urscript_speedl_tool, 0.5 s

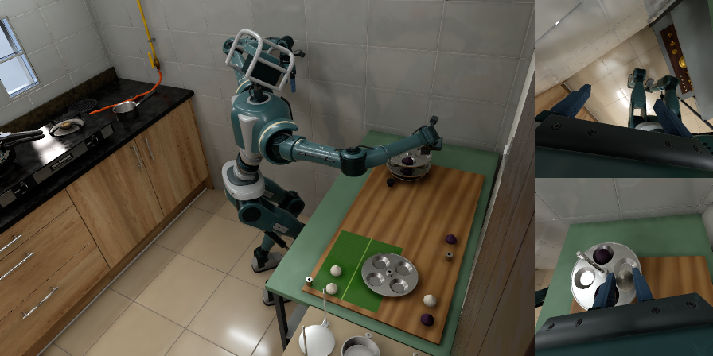R 517 972 1350, 21 71 67, 95 0 -30, 30. L 4 876 1861, 0 100 0, 28 0 -96, 110. Base. Camera 1143, -7 61 79, 99 12 0

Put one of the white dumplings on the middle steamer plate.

speedl(in_tool([0.034, -0.001, 0.071, 0.01, 0.00, -0.01]), a=5) # right
rq_move(188) # right
speedl(in_tool([0.000, 0.000, 0.000, 0.00, 0.00, 0.00]), a=5) # left
rq_move(0) # left
set_base([0.000, 0.000, 0.000])
